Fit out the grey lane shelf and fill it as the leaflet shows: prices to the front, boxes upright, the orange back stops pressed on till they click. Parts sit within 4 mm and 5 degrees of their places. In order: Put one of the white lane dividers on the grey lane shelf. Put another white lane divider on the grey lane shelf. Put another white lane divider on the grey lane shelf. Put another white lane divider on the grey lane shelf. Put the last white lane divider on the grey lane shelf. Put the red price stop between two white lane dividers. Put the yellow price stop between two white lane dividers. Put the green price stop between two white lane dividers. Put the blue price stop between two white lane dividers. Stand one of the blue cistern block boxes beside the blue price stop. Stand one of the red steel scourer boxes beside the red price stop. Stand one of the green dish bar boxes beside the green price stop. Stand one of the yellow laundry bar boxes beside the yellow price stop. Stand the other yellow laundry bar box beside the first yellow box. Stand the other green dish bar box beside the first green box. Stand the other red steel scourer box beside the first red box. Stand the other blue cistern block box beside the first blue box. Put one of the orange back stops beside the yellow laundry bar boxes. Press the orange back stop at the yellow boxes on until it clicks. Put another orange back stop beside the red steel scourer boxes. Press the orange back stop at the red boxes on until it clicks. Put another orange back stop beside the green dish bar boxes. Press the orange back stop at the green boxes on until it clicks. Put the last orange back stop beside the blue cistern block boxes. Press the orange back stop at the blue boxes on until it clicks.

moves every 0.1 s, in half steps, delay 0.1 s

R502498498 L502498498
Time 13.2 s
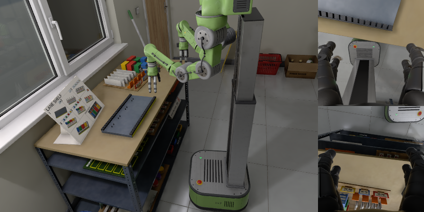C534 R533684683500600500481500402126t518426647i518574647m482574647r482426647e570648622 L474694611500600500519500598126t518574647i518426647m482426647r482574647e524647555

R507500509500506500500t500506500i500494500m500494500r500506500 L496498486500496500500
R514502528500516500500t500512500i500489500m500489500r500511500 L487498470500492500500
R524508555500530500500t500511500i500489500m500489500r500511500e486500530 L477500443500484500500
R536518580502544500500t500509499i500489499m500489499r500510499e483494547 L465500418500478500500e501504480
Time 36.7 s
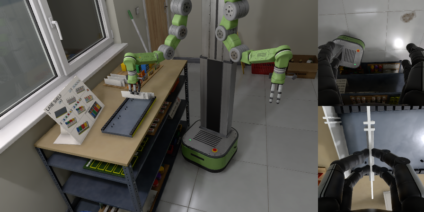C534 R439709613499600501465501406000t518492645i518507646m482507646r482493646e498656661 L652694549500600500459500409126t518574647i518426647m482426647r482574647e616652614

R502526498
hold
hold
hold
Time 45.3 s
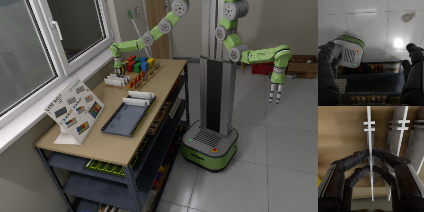C534 R396723721500600500456500410000t518493646i518507646m482508646r482493646e469641704 L651694549500600500459500409126t518574647i518426647m482426647r482574647e616652614

R504456497
R508430485
R517414465
R530422431500498498500
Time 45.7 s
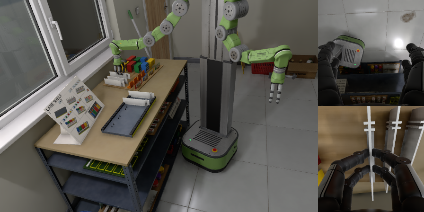C534 R397715720500600500455500410000t518493646i518507646m482508646r482493646e471643703 L651694549500600500459500409126t518574647i518426647m482426647r482574647e616652614

R541442397
R548466377500498498500
R550480373500496498500
R550486373
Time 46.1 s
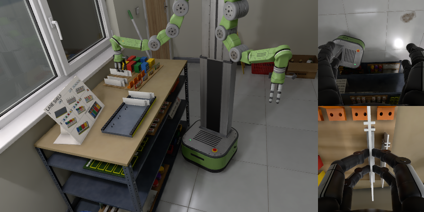C534 R404702702499600501457500410000t518493646i518507646m482508646r482493646e480649694 L651694549500600500459500409126t518574647i518426647m482426647r482574647e616652614

R550488373498498498500
R550488373498498498500
R550488373498496498500
R550488373
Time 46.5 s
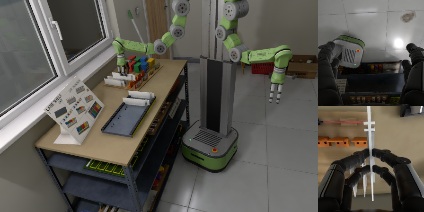C534 R414700676500600501458500409000t518493646i518507646m482508646r482493646e489654684 L651694549500600500459500409126t518574647i518426647m482426647r482574647e616652614

R550488373
R547494382498498498500
R541502395498496498500
R531512425
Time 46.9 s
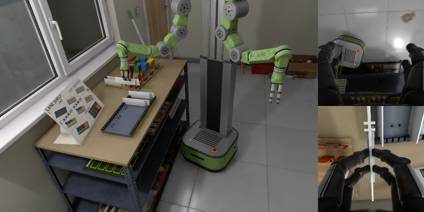C534 R424698650500600500460500408000t518493646i518507646m482508646r482493646e494655675 L652694549500600500459500409126t518574647i518426647m482426647r482574647e616652614

R520520457
R509516482
hold
R500498502
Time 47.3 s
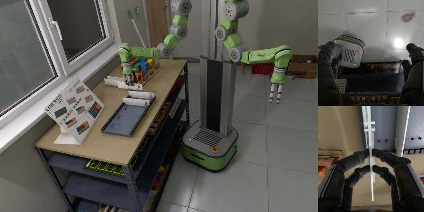C534 R428701639500600500461500408000t518493646i518507646m482508646r482493646e496656671 L652694549500600500459500409126t518574647i518426647m482426647r482574647e616652614

hold
hold
hold
B502501500
B509503500
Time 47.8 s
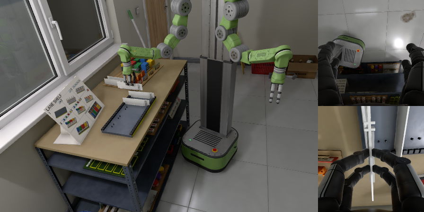C534 R428701639500600499461500408000t518493646i518507646m482508646r482493646e496656671 L652694549500600500459500409126t518574647i518426647m482426647r482574647e616652614

B520506501
B531509502
B541513502
B548515502
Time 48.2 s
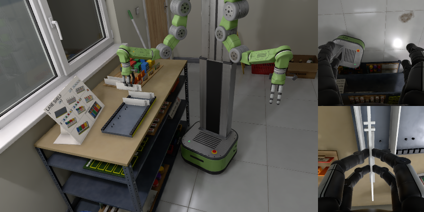C534 R426700633500600499461499408000t518493646i518507646m482508646r482493646e493656664 L650694544500600499459499409126t518574647i518426647m482426647r482574647e613652607

B553517502
B554517503
B554517503
B550515503
